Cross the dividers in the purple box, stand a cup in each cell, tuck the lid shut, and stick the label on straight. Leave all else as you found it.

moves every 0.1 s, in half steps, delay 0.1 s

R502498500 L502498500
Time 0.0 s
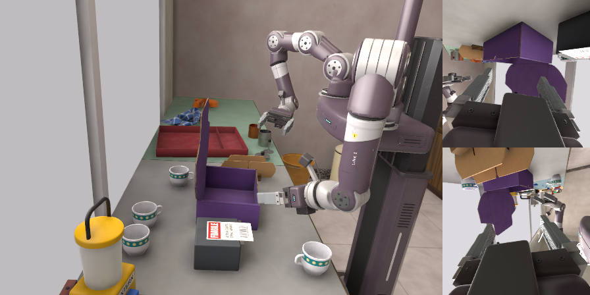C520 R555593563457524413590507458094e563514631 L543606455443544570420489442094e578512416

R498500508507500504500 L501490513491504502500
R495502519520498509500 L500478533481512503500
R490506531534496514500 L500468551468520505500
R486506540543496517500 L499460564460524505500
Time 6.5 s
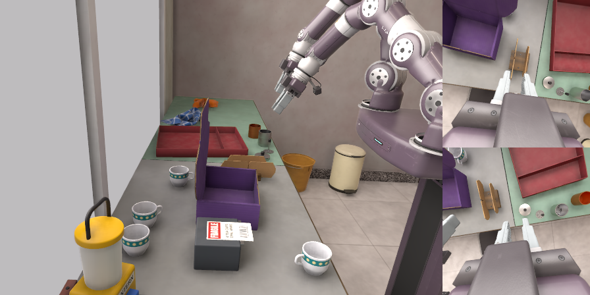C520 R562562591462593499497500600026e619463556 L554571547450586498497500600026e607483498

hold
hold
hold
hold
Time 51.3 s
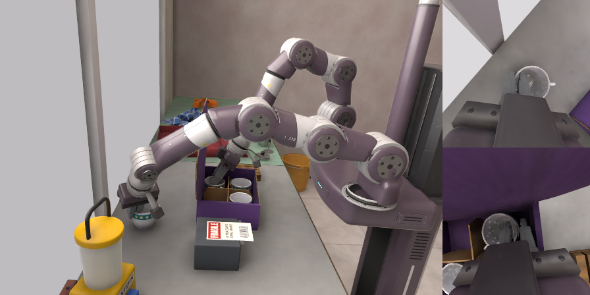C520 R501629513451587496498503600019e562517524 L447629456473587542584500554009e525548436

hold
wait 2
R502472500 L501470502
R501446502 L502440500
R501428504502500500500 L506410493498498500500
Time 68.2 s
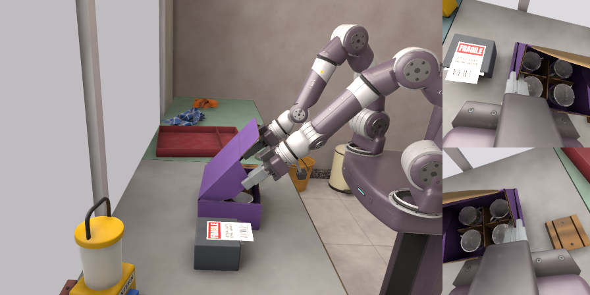C520 R526606519428569503506502600003e599506526 L524605464428569501499498600003e611517449

R507520504496502524500 L481484503500500533500
R508522502500502523500 L497518503499500527500
R506516500500500515500 L506516501501500519500e469514515
hold
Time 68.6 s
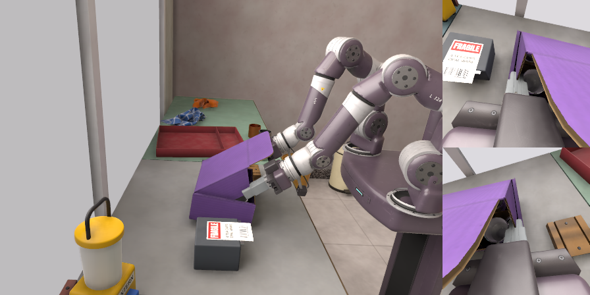C520 R527613520419558503505501600002e599516525 L525612464419559503502498600002e608522451

hold
R504500501
R506498501500500500500
hold
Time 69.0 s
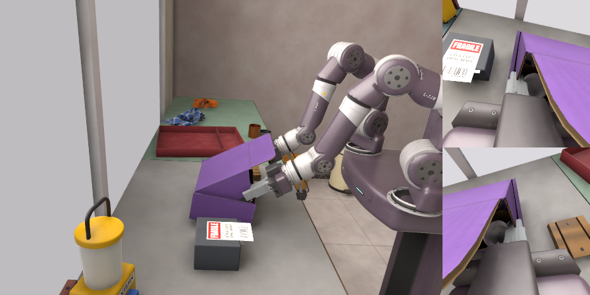C520 R527614519416554503504501600002e601518526 L525614464417555503502498600002e605521452

hold
R500500500499500496500 L500500500499500498500
R498500501500500492500 L496502499498500493500
R496500501499500487500e514496510 L494500500499500489500e485486500
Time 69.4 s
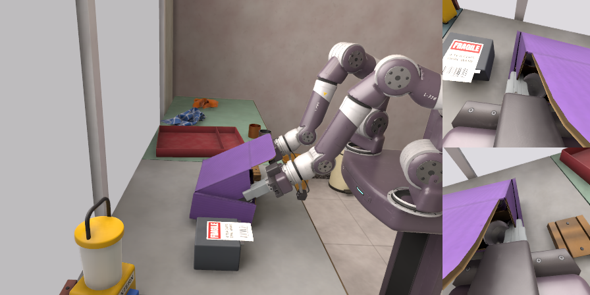C520 R527614519416555503504501600002e601518526 L525614464417555503502498600002e605521452

R492496500500500485500 L492496500499500487500
R492490500498500483500 L491490502500500485500
R490484499498500483500 L489484501500498484500
R492480500499500481500 L492480500499498481500
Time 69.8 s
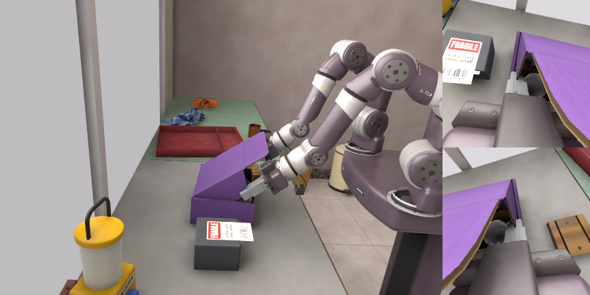C520 R526614520423563503505501600002e603516527 L524614464423564503503499600002e603517452

R494476500499500481500 L492476500499500481500
R494478500500500485500 L494478500500500485500
R494484499499500489500 L494482500501500490500
R497490497498498493500 L496488501
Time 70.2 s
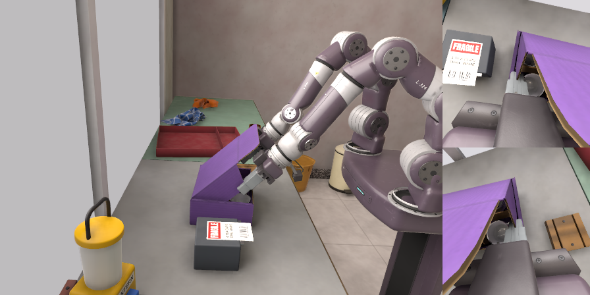C520 R524610520434575503505501600002e601510528 L522610464434575502502499600002e600510452

R499494498 L500494502500500500500
L500496502
hold
hold
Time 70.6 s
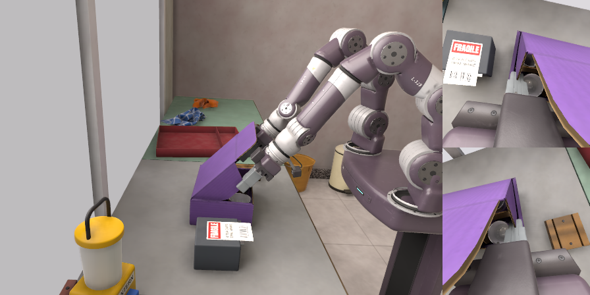C520 R523609520437578502505501600002e601508528 L521608464437578502502499600002e599509452

R500498500500500502514
hold
hold
hold
